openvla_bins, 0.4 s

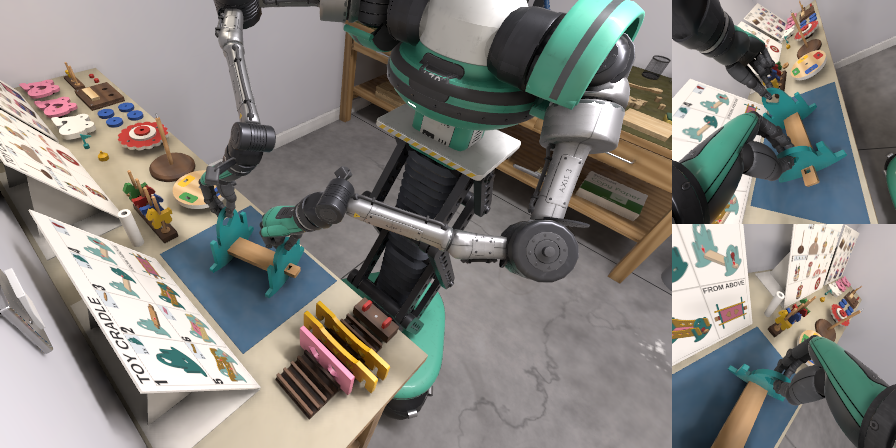R -246 -29 836, 2 75 66, -90 -27 34, 5, tips 15 36 124, 24 56 126, 6 56 126, -10 43 56, -22 42 51. L -114 42 816, -11 65 75, 93 34 -16, 4, tips 15 -36 125, 24 -55 126, 7 -57 125, -10 -43 56, -22 -42 50. Base. Camera 747, 6 -69 -72

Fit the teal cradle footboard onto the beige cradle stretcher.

128 129 128 128 127 129 0 128 128 128 128 128 128 128 128 128 128 128 128 128 128 128 128 130 129 124 132 124 0 128 128 128 128 128 128 128 128 128 128 128 128 128 128 128 128 128 128
